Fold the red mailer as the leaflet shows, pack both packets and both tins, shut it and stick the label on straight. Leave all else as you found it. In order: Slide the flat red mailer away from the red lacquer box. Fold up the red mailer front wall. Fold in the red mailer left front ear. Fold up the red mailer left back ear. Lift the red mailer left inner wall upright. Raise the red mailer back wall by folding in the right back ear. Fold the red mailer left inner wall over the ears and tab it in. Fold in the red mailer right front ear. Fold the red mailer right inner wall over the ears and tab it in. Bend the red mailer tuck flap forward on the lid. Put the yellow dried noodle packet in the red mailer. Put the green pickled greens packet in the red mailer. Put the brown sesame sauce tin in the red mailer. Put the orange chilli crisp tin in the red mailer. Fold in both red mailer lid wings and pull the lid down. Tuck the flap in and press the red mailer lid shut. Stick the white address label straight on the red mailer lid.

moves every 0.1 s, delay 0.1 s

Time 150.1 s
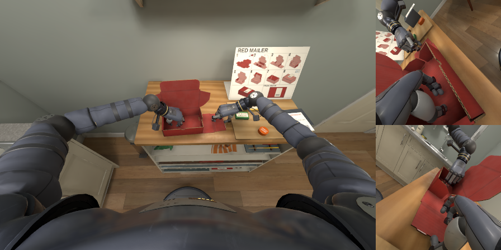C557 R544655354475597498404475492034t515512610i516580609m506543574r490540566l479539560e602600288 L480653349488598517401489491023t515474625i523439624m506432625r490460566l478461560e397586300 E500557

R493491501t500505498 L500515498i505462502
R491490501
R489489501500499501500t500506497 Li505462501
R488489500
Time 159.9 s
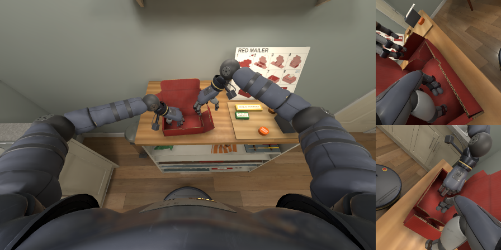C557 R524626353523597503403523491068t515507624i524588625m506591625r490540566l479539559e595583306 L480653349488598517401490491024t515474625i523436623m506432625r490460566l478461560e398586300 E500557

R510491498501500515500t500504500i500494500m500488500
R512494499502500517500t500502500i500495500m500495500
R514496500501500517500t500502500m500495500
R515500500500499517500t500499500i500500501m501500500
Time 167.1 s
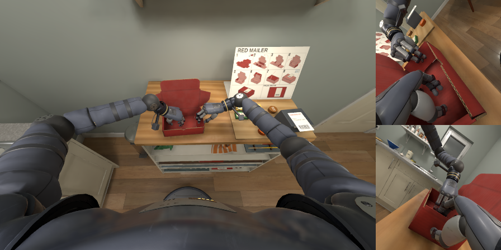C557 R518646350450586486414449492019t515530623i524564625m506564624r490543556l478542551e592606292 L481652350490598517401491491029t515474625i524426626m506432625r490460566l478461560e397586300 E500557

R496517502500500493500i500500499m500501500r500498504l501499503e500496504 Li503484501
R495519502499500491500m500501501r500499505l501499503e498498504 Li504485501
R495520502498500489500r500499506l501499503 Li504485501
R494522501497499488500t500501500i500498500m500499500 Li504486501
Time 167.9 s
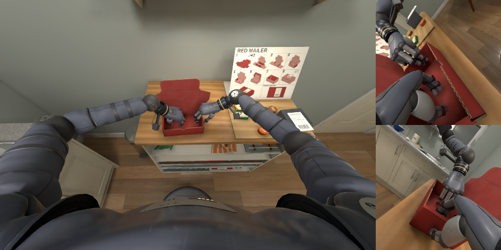C557 R516648351469595493406468490021t516528624i524563625m506565625r490541557l479540556e594602295 L481652350490598518401491491029t515474625i524428626m506432625r490460566l478461560e397587301 E500557

Rr500500511l501499502 Li504490501
Rr500500511l501500501 Li504491501
Rt500501500r500500511 Li504492501
R499519500t500507500i500496501m500496501r500501508 Li503493501
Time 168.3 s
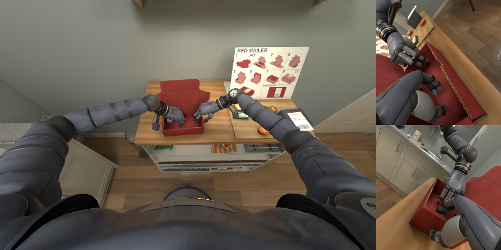C557 R516648351471595493405471490026t515526625i524566625m507567625r490540560l479538559e594601296 L481652350490598518401491491028t515474625i524429626m506432625r490460566l478461560e397587301 E500557

R501516499t500506500r500501506 Li503493501
R501514499495499495500t500506500i500495500m500495500 Li503494501
R500513499495499493500t500499499i500493499m500494499 Li503494501
R500512499496499493500i500493500m500494500 Li503495501
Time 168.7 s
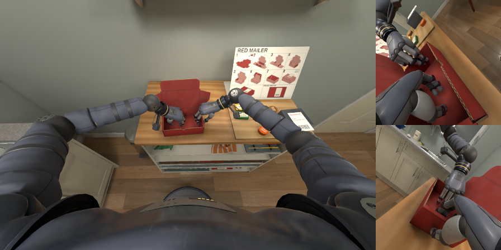C557 R517648350473596493404472490017t515530625i524562626m507563626r490540562l479539560e595600295 L481652350490598518401491491028t515474625i524429626m506432625r490460566l478461560e397587301 E500557

R500512499497499493500i500499500m500495500
R501512500497499493500t502517496i498492497m499493497r500500502l500501499 Li502496502
R501512500497499494500t504534487i496484493m499486492r500501500l500500498 Li502497502
R502512500497499494500t506543477i496477489m498479487r499501498l501500497 Li502498502
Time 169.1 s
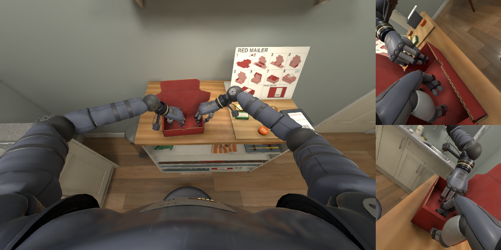C557 R518647350480598492403480490013t515532623i524560626m507560626r491540562l479539559e595599296 L482652350490598517401492491028t515474625i525429625m506432625r490460566l478461560e397587300 E500557

Rr499501498l501501497 Li501498501
R501512500498500497500m498481489r500501498l501501497 Li501499501
R501513500r500501498
Rl500500498 Li501499501
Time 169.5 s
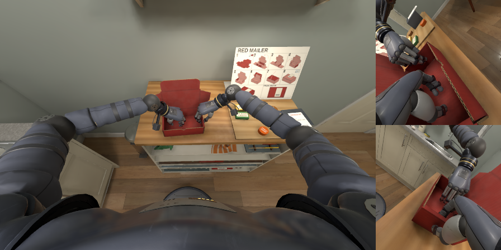C557 R518648350485599492402484489003t515537623i517554623m506555623r490543558l479540556e594598298 L482652350490598517401492491028t515474625i524430626m506432625r490460566l478461560e397587300 E500557

Rr500499499l500500498 Li501500501
hold
Rr500499499l500501498 Li501500501
hold
R501515501 Li501501501
R502519501l500501499
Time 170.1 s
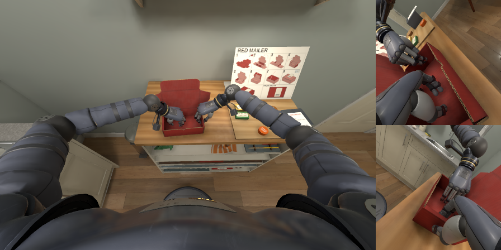C557 R518648350486599492402485489003t514537623i517555624m504555623r490544557l478541552e594598298 L482652350490598517401492491027t515474625i524431626m506432625r490460566l478461560e397587301 E500557

R502523501 Li502501500
R502526501
R502528501 Li502502500
R502529501 Li502503500
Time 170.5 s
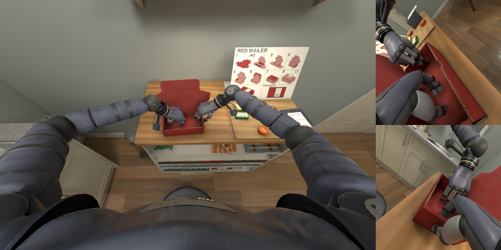C557 R518648351485599493402485489003t515537623i517555623m504555623r490544556l478542552e594598299 L482653350490598518401492490027t515474625i524430626m506432625r490460566l478461560e397587301 E500557

R502530500
Li502504500
hold
hold
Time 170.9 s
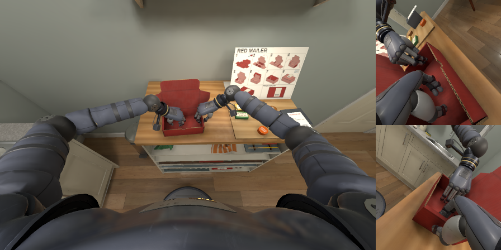C557 R518648351485599494402485488003t515537623i517554623m504555623r490544556l478542552e593598299 L482653350490598518401492490027t515474625i524431626m506432625r490460566l478461560e397587302 E500557

Li501504500
Rt505535481i503484493m501487493l500500499
Rt504529487i504488495m501490495
R502530500t503524490i504491496m500492496 L493517501
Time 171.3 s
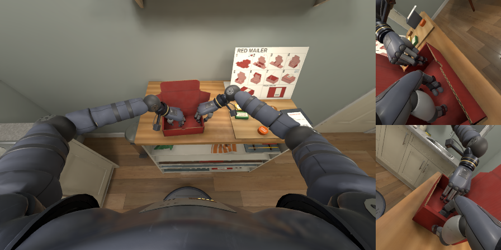C557 R518648351485599494402485488003t515537623i519555623m506555623r490544556l478542551e593598299 L482653350490598518401491490026t515474625i524433625m506432625r490460566l478461560e397587302 E500557

R502530500t502521492i501492497m499494497 Li501502500
Rt502519494i500494498m500495498
Rt502517495i499495499m500496499
R503530500t502516495i500496499m500497499
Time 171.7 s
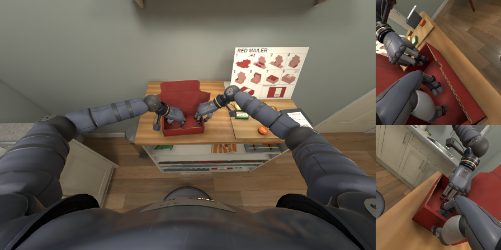C557 R517649351485599495402485488005t515534624i523554624m506554622r490544556l478541551e594598299 L482653350490598518401491490026t515474625i524433625m506432625r490460566l478461560e398587302 E500557

Rt501516495
Rt501516495i500497499m500499500
Rt501515495i499498499 Li501502501
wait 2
Rt501515496
R504525500t501510497i500499499 Li501501500
R504512500495502499500t500503499i500499500m500499500
R504499499497502498500t500499500i500501500m500501500e508495498
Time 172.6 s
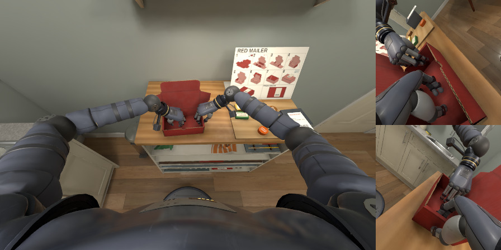C557 R517649351485599495402485488006t515533624i523554624m506554623r490544555l478541550e594598298 L482653350490598518401491491026t515474625i524433626m506432625r490460566l478461560e398587302 E500557

R503493499499501498500t500497500i500502500m500502500
R501487500501501497500t500496500i500502499m500502499r500500499 Li500499501
R499478501503501494500t500495500i500504499m500504499r500501500
R498471501505501492500t500491500i500512500m500512500r500498504l500499501
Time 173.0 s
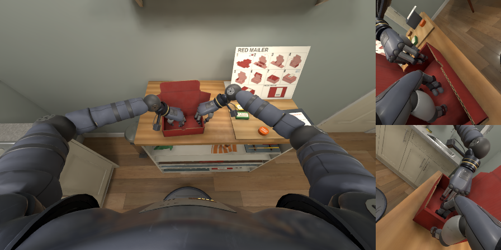C557 R518645349490599496401489489012t515531624i523558624m506558624r490543556l478542550e596596297 L482653349490598517401491491025t515474625i524435625m506432625r490460566l478461560e397587300 E500557

R497466501507501492500i500514501m500514501r500499503l501498505 Li500498502
R497465501507502493500i500509501m500509501r500499505l501499504
R498470502502508497500i501502501r500497504l501499506
R498477503498514502500t500500501r500497504 Li500497502
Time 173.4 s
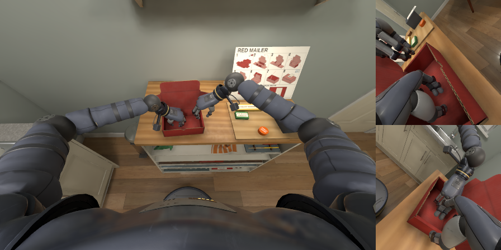C557 R518631349501600506400502491034t515523624i523572625m506572625r490542559l478540554e600588300 L482653349490598517401491491025t515474625i524435625m506432625r490460566l478461560e397587300 E500557

R498480504496516504500r500498503l501499504
R499480504496516504500r500501503e509491498 Li501496501
R499480504496516503500r500500502
R498480504496517503500r500500502 Li501495501
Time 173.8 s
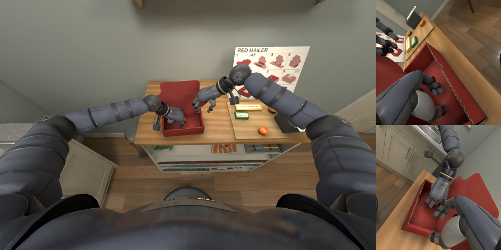C557 R518620349498600502401498514033t515523625i524571625m506572625r490540564l479539559e603584299 L482653349490598517401491491025t515474625i523435625m506432625r490460566l478461560e397587300 E500557

R497481504496517504500r500500501
R498481504497516504500
R497481504497516504500 Li501495502
R496482504497516504500
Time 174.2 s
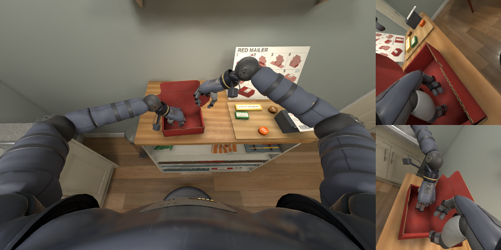C557 R517610349493600498408494539033t515523625i524571625m506572625r490540566l479539559e606581298 L482652349490598517401491491026t515474625i524434625m506432625r490460566l478461560e397587300 E500557

R495484505498517504500
R494486505499517504500
R493487505499516504500 Li501494502
R492488505500516504500
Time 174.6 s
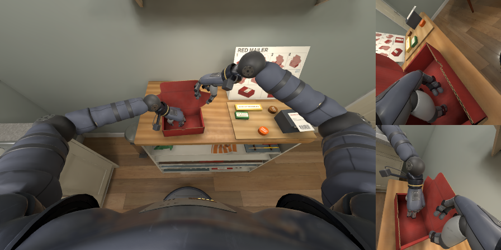C557 R515602350485599499422489561033t515523625i524571625m506572625r490540566l479539559e607579298 L482652349490598517401491491026t515474625i524434625m506432625r490460566l478461560e397587300 E500557

R491489506501517505500
R490490506501517505500
R489491505501516504500
R488491505501516504500 Li501493502
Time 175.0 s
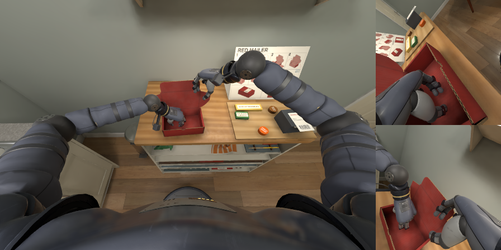C557 R512596351479598504441483579033t515523625i524571625m506572625r490540566l479539559e606579299 L482652349490598517401491491026t515474625i524434625m506432625r490460566l478461560e397587300 E500557

R489491506501517505500
R489491506502517505500
R489491506502516504500
R489491506501516504500e483499512 Li501493502
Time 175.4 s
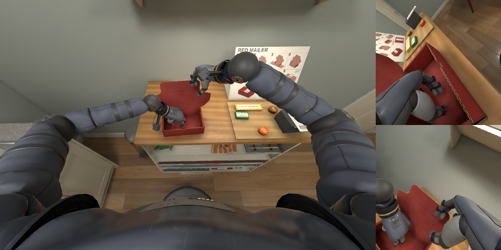C557 R507591353474596513464478591033t515523625i524571625m506572625r490540566l479539559e601581302 L482652349490598517401491491026t515474625i524433625m506432625r490460566l478461560e397587300 E500557

R488492509501515504500e482498512
R487494513501513503500
R486497520500508502500 Li501493502
R485500526500504501500
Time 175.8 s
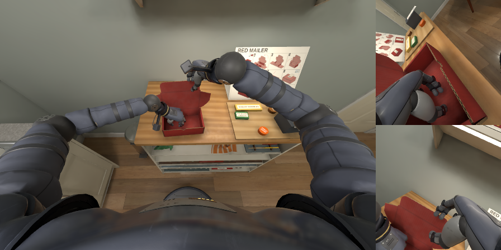C557 R502587356472593521487474596033t515523625i524571625m506572625r490540566l479539559e592581308 L482653349490598517401491491026t515474625i524433625m506432625r490460566l478461560e397587300 E500557

R484502531
R486503530 Li501492502
R492503520
R497502508
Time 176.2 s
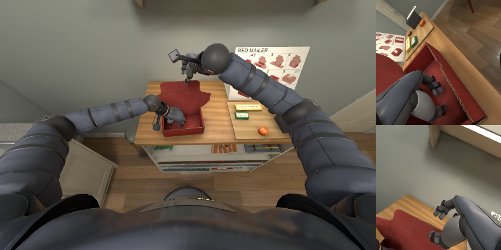C557 R496587367472593522490474596033t515523625i524571625m506572625r490540566l479539559e584580312 L482653349490598517401491491026t515474625i524433625m506432625r490460566l478461560e397587300 E500557

hold
L493517501
hold
R499502504 Li502492502
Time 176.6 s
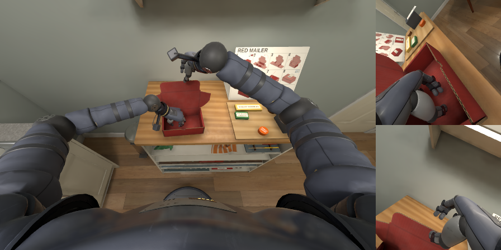C557 R495587368472593523490474596033t515523625i524571625m506572625r490540566l479539559e583580312 L482653349490598517401491491026t515474625i524433625m506432625r490460566l478461560e397587300 E500557

R498502505
R497502505
hold
Li501492502
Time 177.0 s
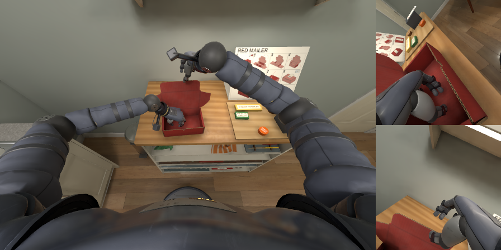C557 R495587368472593523490474596033t515523625i524571625m506572625r490540566l479539559e583580312 L482653349490598517401491491026t515474625i524433625m506432625r490460566l478461560e397587300 E500557

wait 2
R500508503t500506500i500495500m500496501
R499514503
R499517504t500506500i500494500m500496500
R499517504t500505500i500494500m500494500
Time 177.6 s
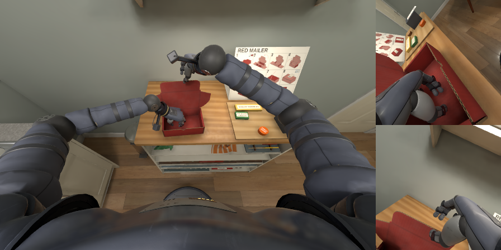C557 R495589368472593523490474596026t515527625i524567626m506569626r490540566l479539559e583582312 L482653349490598517401491491026t515474625i524433625m506432625r490460566l478461560e397587300 E500557

R499517503t500505500i500494500 Li501492502
R499515503t500505500i500494500m500495500e503504497
R500510503t500505500i500494500m500494500
R500504504t500506500i500494500m500494500
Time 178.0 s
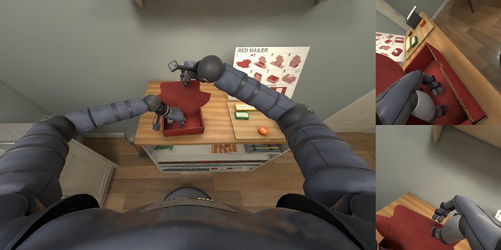C557 R495596368471593523490474596013t515533625i524560626m506563626r490540566l479539559e584585310 L482653349490598517401491491026t515474625i524433625m506432625r490460566l478461560e397587300 E500557

Rt500506500i499494500m500494500
Rt500506500i499494500m500494500
Rt500501499i500498499m500494499
R499502503t500504499i500496499m500499500
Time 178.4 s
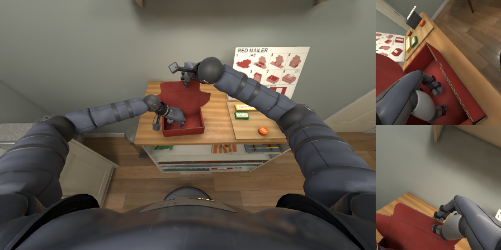C557 R495596369472593523490474596002t515538625i524555627m506555626r490540566l479539559e584585310 L482653349490598517401491491026t515474625i524433625m506432625r490460566l478461560e397587300 E500557

Rt501515495i498491496m500496497r500500499l500501499
R499503503501500500500t503527489i497489495m499492495r500500497l500500498
R499503503507500501500t504534484i496487493m499489493l501500497
R500503502512500501500m499492495r500500497l501500497
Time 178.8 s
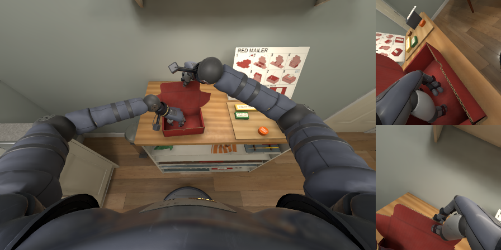C557 R495596368471593523490473596000t515537625i524551626m506551624r490540565l479539558e584585310 L482653349490598517401491491026t515474625i524433625m506432625r490460566l478461560e397587300 E500557

R500503500515500501500t504532485r500500497
R500503500516500502500t504529487i497484493m499489494r500500497l500500498
R500503501516500502500r500500497l500500498
R500503501516500502500e506513489
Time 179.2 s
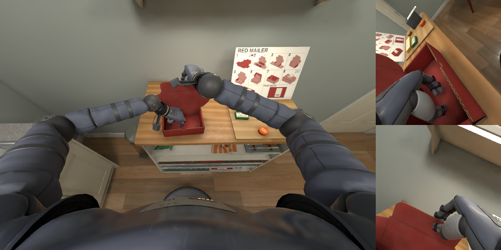C557 R495597368470585542491453588000t515541624i524554626m505553624r490540561l479539555e587591306 L482653349490598517401491491026t515474625i524433625m506432625r490460566l478461560e398587300 E500557

R498504501516500502500t502528487r500501497l500501498 Li501491503
R498505502516500502500
R498507501516499501500
R498509499517499501500t501529486r500501499l500501499 Li501490502
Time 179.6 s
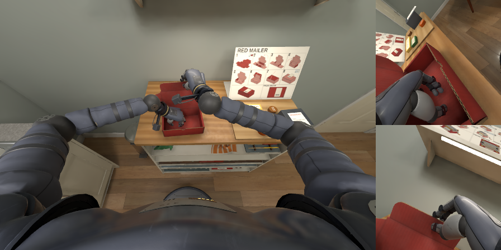C557 R495597368468572561493434575000t517540625i528554626m505552624r490540558l479540553e589597301 L482653349490598517401491491026t515474625i523434626m506432625r490460566l478461560e397587300 E500557

R499512496517500502500e503520482
R499515492516500502500i492482492r499501499l500501499
R500520488516500501500
R500524485516500501500t501528487i491481491r499501499l500501499 Li502490501
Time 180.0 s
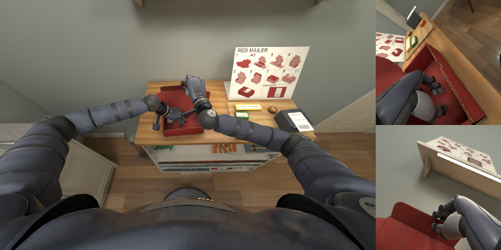C557 R496599365466554577495417556000t517541624i528554626m505553624r490541557l478541552e590605293 L482652349490598517401491491026t515474625i523434626m506432625r490460566l478461560e397587301 E500557

R500528487514500501500
R500530492513500500500 Li502490501
R500529496512500500500
R500525498511500501500t503527487i497482492m500487493r500501500
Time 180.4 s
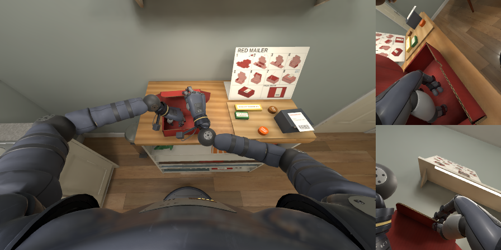C557 R496606358465533588497406534000t515541624i523554626m505554624r490542556l478542551e591614283 L482653349490598517401491491027t515474625i524432625m506432625r490460566l478461560e398587301 E500557

R500518501506500501500
Ri498484493
R501504505497500499500
R501499505495500499500
